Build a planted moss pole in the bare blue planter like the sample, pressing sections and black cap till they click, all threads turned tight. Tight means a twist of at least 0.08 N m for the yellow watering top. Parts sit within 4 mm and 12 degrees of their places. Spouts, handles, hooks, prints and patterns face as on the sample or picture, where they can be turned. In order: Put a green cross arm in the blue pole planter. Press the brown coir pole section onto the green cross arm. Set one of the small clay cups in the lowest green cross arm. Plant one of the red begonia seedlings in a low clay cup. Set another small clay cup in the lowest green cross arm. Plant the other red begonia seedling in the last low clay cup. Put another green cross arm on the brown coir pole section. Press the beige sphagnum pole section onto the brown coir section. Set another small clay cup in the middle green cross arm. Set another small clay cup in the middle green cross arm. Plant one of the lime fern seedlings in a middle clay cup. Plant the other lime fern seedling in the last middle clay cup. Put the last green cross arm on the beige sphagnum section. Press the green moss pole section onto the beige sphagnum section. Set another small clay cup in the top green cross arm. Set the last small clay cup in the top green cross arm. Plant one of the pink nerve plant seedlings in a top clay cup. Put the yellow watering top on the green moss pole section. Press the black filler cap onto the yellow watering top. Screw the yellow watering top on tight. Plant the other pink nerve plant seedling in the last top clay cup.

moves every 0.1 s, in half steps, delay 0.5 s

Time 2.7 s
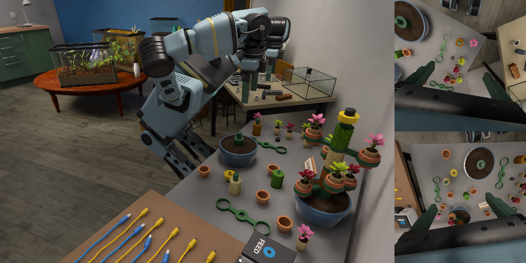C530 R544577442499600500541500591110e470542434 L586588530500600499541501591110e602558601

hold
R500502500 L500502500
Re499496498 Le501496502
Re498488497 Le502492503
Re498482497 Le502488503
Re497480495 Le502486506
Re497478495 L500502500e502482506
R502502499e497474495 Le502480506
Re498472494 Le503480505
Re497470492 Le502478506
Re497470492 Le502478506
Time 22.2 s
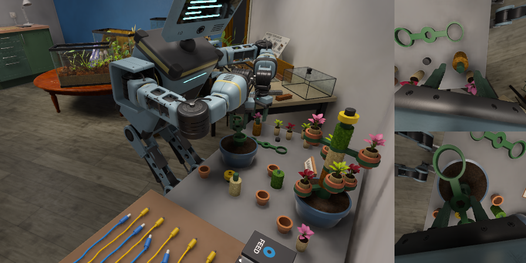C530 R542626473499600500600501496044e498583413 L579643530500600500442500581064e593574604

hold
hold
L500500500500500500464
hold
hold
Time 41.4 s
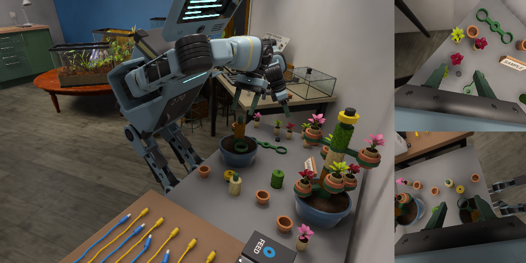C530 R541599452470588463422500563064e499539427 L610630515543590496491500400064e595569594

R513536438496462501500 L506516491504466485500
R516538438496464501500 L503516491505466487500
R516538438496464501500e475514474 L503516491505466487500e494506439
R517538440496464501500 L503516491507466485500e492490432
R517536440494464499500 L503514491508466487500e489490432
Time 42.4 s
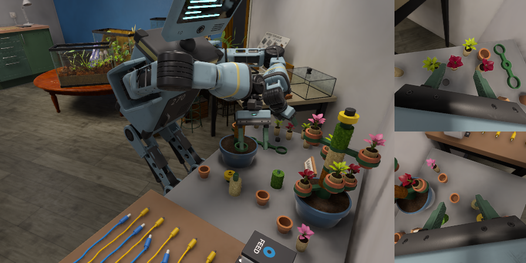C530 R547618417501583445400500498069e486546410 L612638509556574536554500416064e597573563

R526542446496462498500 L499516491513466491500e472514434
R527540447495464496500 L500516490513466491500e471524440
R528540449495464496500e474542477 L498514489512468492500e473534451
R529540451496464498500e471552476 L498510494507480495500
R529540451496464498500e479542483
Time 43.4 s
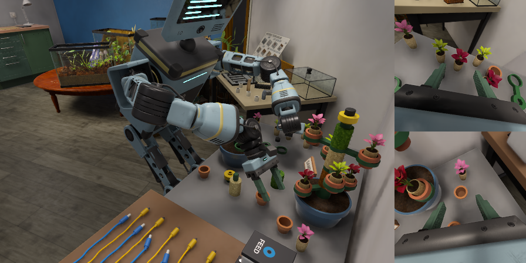C530 R561640387541578453425499434069e472563396 L612646505534556576591500459064e586580531

hold
hold
hold
L505516518
L512532535
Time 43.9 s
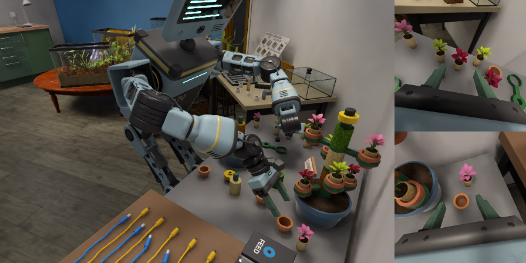C530 R565646381549577459437500423069e470568395 L612646505534556576591500459064e586580531

L516542545
L519540545
L516532537
L511522526
L506512513
hold
L500498500
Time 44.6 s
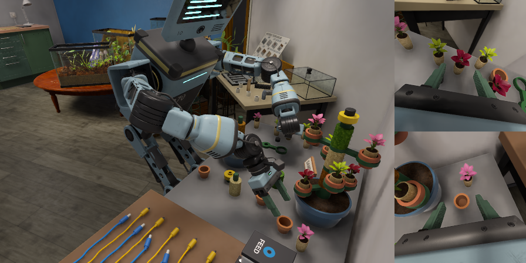C530 R565645381549577459437500423069e470568395 L614651510534556576591500459064e588582536

hold
L501500502500498500468
hold
L500500500
hold
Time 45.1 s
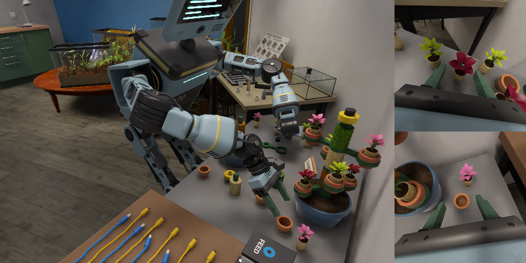C530 R565645381549577459436500423069e470568395 L617657517534556576591500459064e590584540

hold
hold
L500500500500500500497
L500500500500500500496
hold
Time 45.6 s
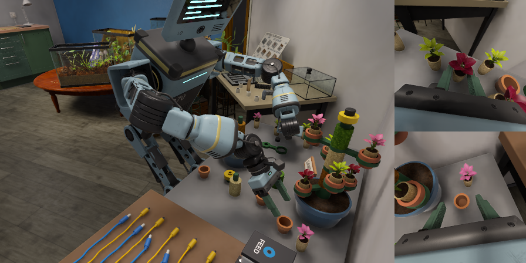C530 R565645381549577459436500423069e470568395 L617657517534556576592500460032e590584540

hold
hold
hold
hold
hold
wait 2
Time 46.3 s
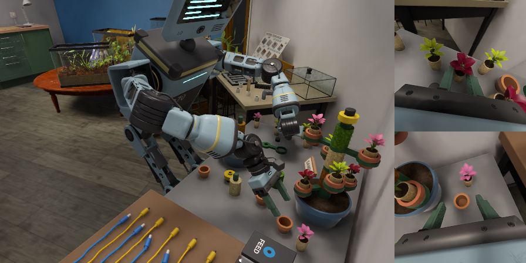C530 R565645381549577459436500423069e470568395 L617657517534556576592500460028e590584540

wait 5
L493476493498502501500
L486454487497506502500
L486456483492518506500
L487476482487528509500
L486484480485532510500
L485486481485532510500
L485486481488532511500
L485484481490532510500
L482484481490534510500
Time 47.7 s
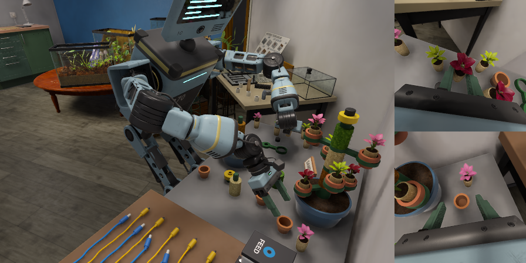C530 R565645381549577459436500423069e470568395 L615649514539560570587500451028e591578542

L480486482492536510500
L480486482494536509500e503472522
L480484482494534509500
L480484482496534508500
L480486485497536509500
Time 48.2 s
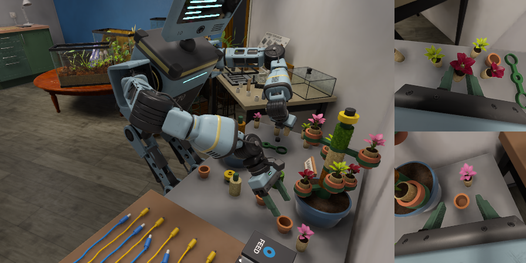C530 R565646381549577459436500423069e470568395 L611645509551572548568500427028e594570549

L480484485498536508500
L479484483497536507500
L477486484499536506500
L478484486499538503500e499478520
L478484486499538503500
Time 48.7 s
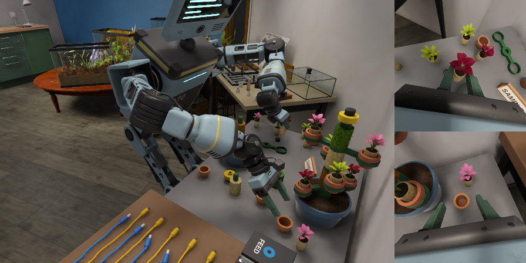C530 R565646381549577459436500423069e470568395 L605641504557578525540500408028e595564556

L476484487499536503500
L475486485499536503500
L476484487499536503500
L475484488499538503500e498484526
L475484488501538502500e496484519
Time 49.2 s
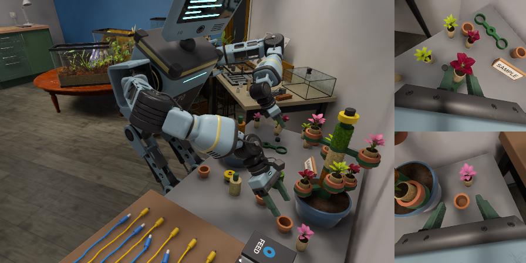C530 R565646381549577459436500423069e470568395 L600637500558581506509500400028e595560561

L475486488500536500500e499486523
L474484487498536501500
L472486490501538502500
L472484490500538500500
L472484490500536500500
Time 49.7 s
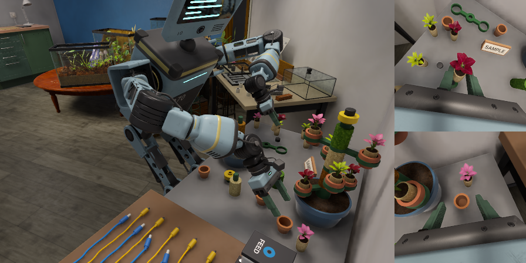C530 R565646381549577459436500423069e470568395 L593632496554582483471500404028e595556568

L472484490498536501500e495488525
L471486493498538501500
L471486493500538500500e500508529
L471486493500536500500e504518531
L471486493497536499500
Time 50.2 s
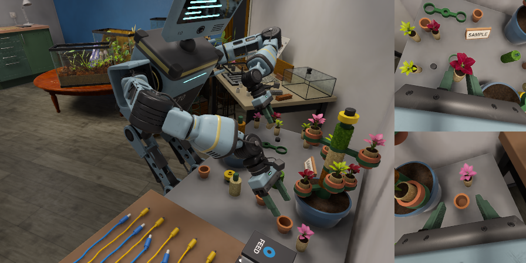C530 R565645381549577459436500423069e470568395 L585628493546582466440500420028e595553574

L469486494497538499500
L468486496497538499500
L469486497497536499500
L469486497496536501500
L469486497494538499500e498510528
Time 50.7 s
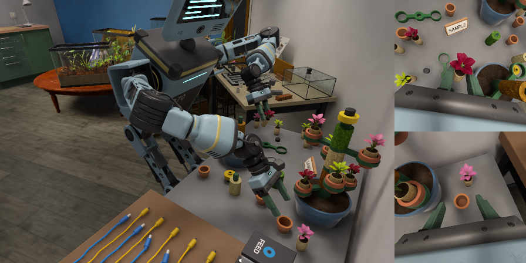C530 R565645381549577459436500423069e470568395 L578624491531582452416500445028e594553582

L469486497494538499500e499514527
L467486498493536500500e498508526
L466486499491536501500
L467488501491536501500
L467488501489536502500
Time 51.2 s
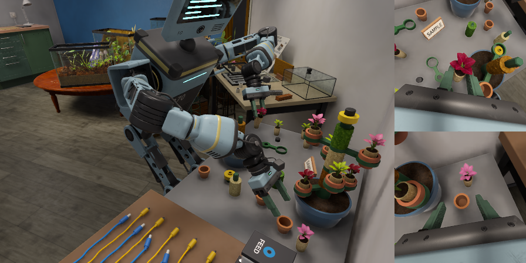C530 R565646381549577459436500423069e470568395 L569620490513580441403499477028e594554589

L468490503489536502500
L466490504488534504500
L465490505486534505500e496508512
L465492505485534506500
L466496507485534506500
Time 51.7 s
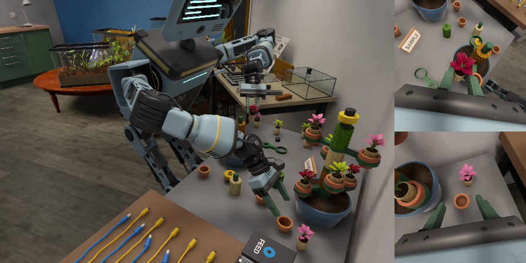C530 R565645381549577459436500423069e470568395 L560617490492575435401499512028e593556595

L466502507484534509500
L471510508484534509500
L477516506484530509500
L488512504490518507500
hold
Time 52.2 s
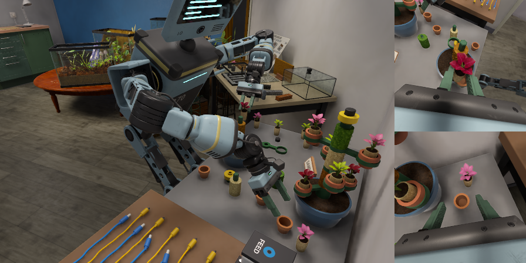C530 R565645381549577459436500423069e470568395 L551614492467566433410499543028e592559600

L500500500500502500500
L500500500
hold
R500504500 L500504500
R503522498 L503520501499500498500
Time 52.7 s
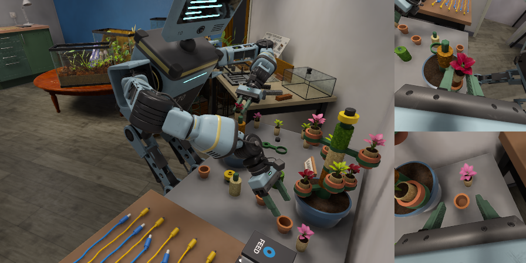C530 R565645381549577459436500423069e470568395 L545617493447556436422499563028e593572602

R509540496503500501500 L506538501
R514550493 L504548502
R515550490 L501546502
R510542490 L500538500
R507530493500500500477 L500528500e503504493
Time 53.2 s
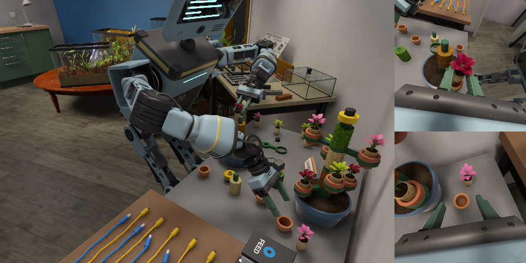C530 R565646381549577459436500423069e470568395 L545617493447556436422500563028e593572602

R505516497 L500516500e502498496
L500506500499500498531
hold
hold
hold
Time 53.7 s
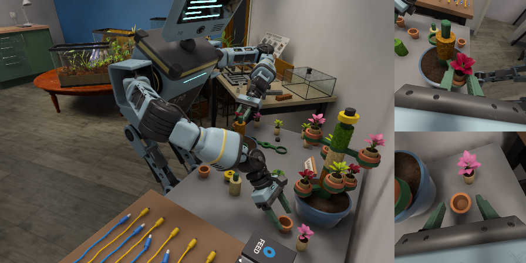C530 R568658379549577460436500423069e475576397 L546629493447556436423500563028e594578601

hold
hold
R497476509 L515482519
R492450523500498500500 L532464536500498500500
R482438551499488498500 L547464533502490499500
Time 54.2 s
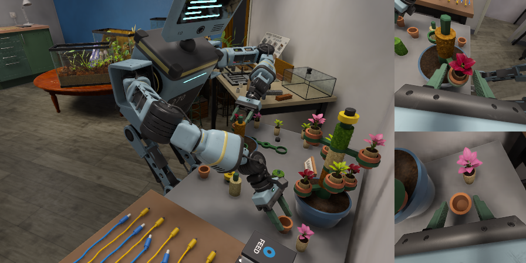C530 R568660379549577460436500423051e476577397 L546630493448556435423501563059e594577600

R476440575500478500500e463452489 L556476517502480499500
R473444584500472500500 L557488505503470501500
R474446589500472500500 L553496500503464501500
R472448590500472500500 L551500496502462499500
R472448593500472500500 L550500495502462499500
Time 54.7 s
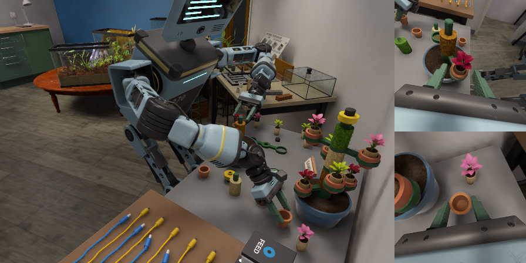C530 R568655381549577460437501422048e474574396 L549626497448556435422501563059e592577606

R472452593500472500500 L550502495502462499500
R472454593500472500500 L548504496502462499500
R473454594500472500500e486462505 L548504496502462499500
R471456595501472502500 L549506498503462501500
R469460596499472503500 L551506496503462501500
